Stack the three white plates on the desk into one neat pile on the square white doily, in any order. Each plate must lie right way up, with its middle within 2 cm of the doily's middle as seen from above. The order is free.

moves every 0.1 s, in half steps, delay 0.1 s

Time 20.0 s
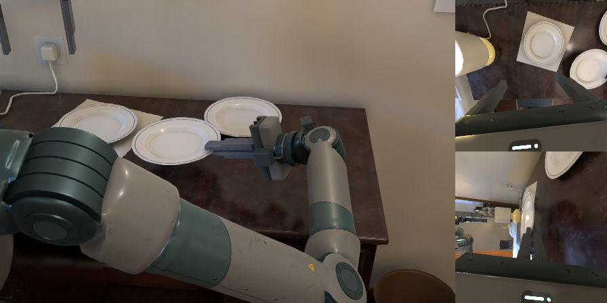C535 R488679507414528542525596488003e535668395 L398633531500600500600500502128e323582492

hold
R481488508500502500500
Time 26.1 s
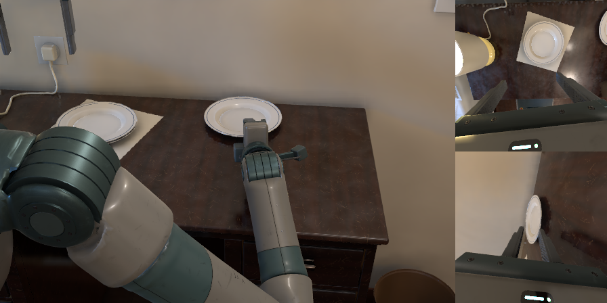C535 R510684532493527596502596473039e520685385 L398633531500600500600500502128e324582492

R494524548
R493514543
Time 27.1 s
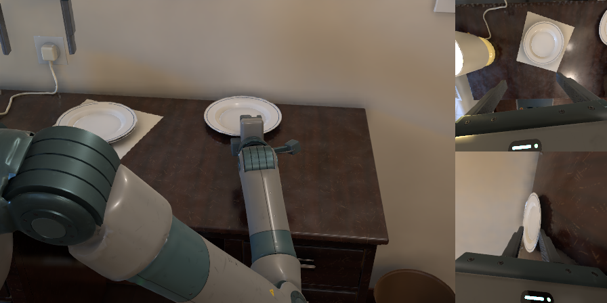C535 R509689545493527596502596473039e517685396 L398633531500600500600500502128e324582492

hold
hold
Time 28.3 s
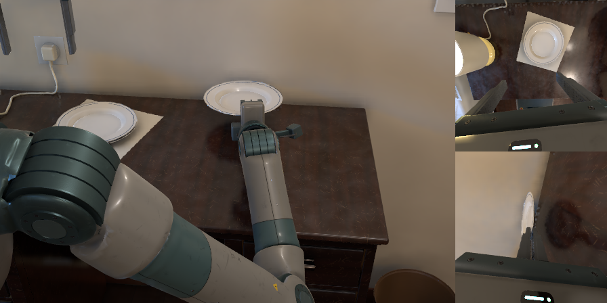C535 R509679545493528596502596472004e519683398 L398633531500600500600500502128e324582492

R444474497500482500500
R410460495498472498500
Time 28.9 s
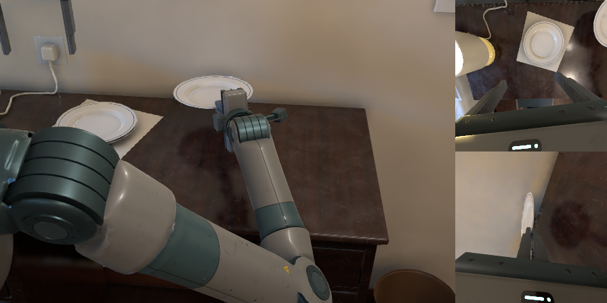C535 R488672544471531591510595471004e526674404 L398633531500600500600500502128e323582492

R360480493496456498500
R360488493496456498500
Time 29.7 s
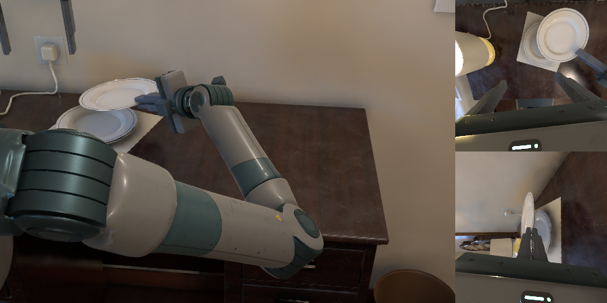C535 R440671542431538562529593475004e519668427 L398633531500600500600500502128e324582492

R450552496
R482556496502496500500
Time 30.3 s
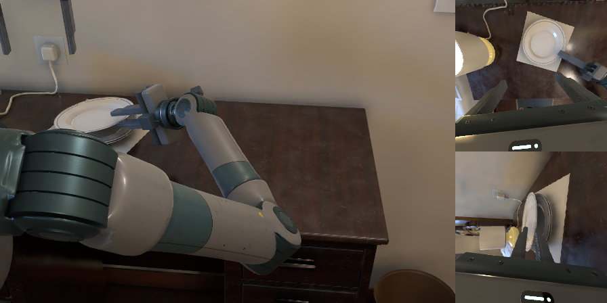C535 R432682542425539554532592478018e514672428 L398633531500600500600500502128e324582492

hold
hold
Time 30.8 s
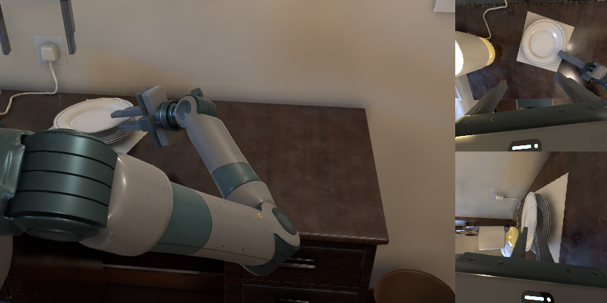C535 R432682542426541554533591476018e514670429 L398633531500600500600500502128e324582492

R498502498478500469500
R500502498476500465500
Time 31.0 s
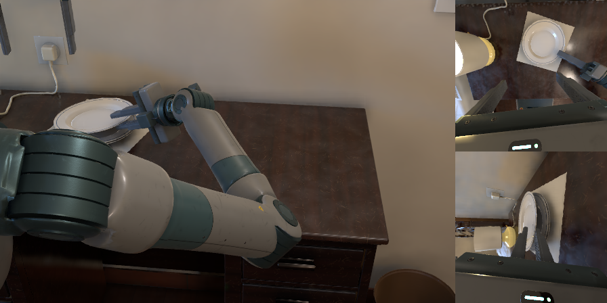C535 R432683542430550551540587471018e515666434 L398633531500600500600500502128e324582492

R502502496476500467500
R507504493481500473500
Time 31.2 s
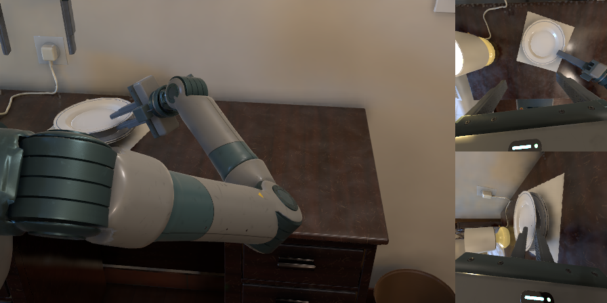C535 R432683542435560547549580465018e514662439 L398633531500600500600500502128e324582492

R511508489488500484500
R520510484
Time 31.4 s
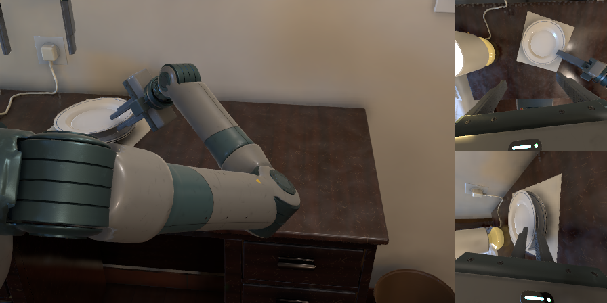C535 R432684542440567543555574460018e514659441 L398633531500600500600500502128e324582492

R529500477
R542474467
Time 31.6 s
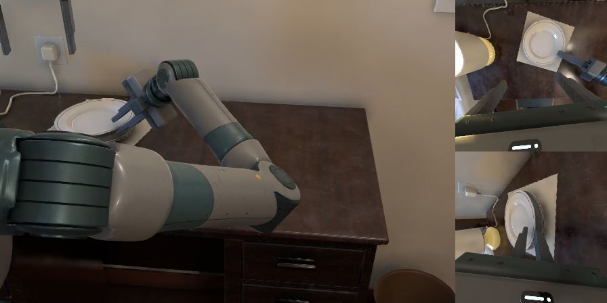C535 R434685540441569542556572459018e516659440 L398633531500600500600500502128e324582492

R552442458502500502500
R549408460e555456481
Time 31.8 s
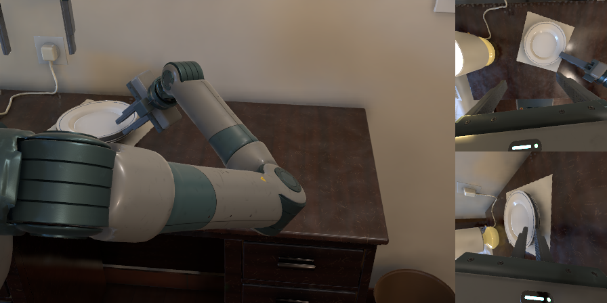C535 R438682538441569543556573459018e520658437 L398633531500600500600500502128e323582492

R538386469502500500503
R520368482500500500500
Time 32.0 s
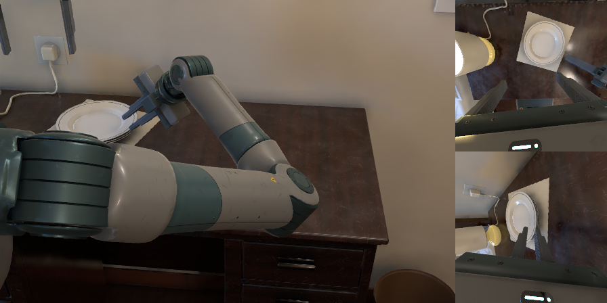C535 R443675534441568543555573460018e525653435 L398633531500600500600500502128e323582492

R507368493500500500540
R496388498500498500540
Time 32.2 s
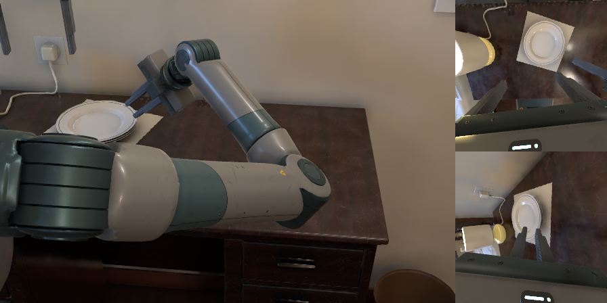C535 R445663533441568544555573460036e527648438 L398633531500600500600500502128e324582492

R494416499500498500540
R494450499500498500540
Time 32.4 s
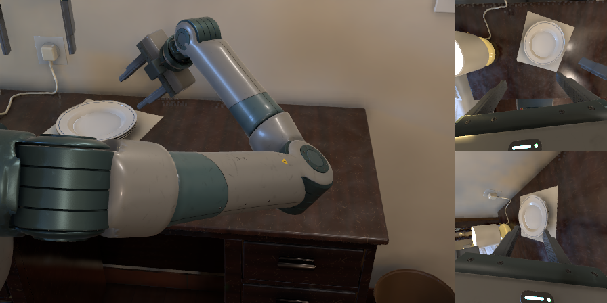C535 R444654533441568543555573460061e527644440 L398633531500600500600500502128e324582492

R496476500500500500540
R498492498500500500526
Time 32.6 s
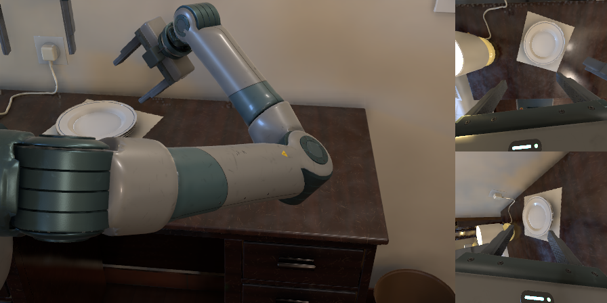C535 R444650533441568543555573460113e526643441 L398633531500600500600500502128e324582492

hold
hold
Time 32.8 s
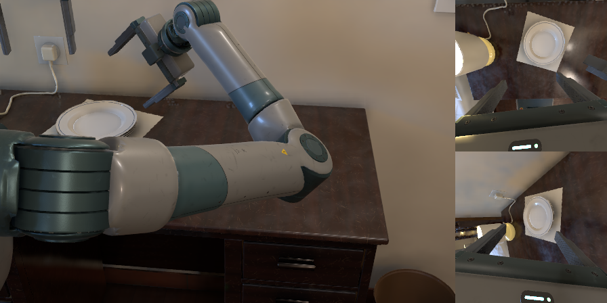C535 R444650533441568543555573460127e526643441 L398633531500600500600500502128e324582492

hold
hold
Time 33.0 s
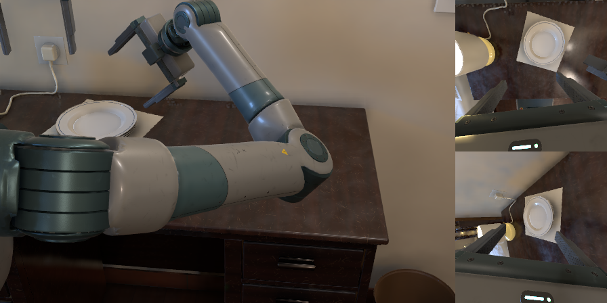C535 R444650533441568543555573460127e526643441 L398633531500600500600500502128e324582492

hold
hold
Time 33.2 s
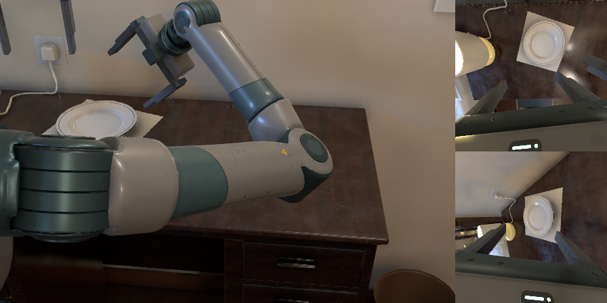C535 R444650533441568543555573460127e526643441 L398633531500600500600500502128e324582492

hold
hold
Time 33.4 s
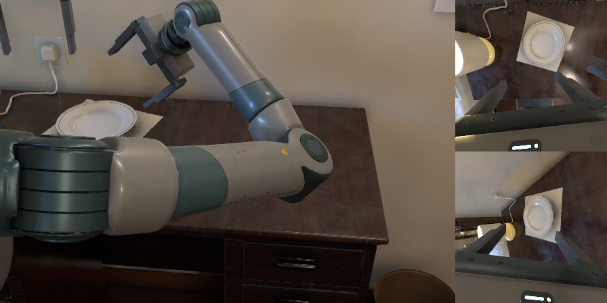C535 R444650533441568543555573460127e526643441 L398633531500600500600500502128e324582492

hold
hold
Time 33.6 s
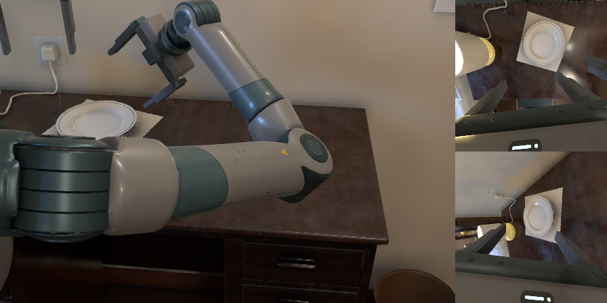C535 R444650533441568543555573460127e526643441 L398633531500600500600500502128e324582492

done
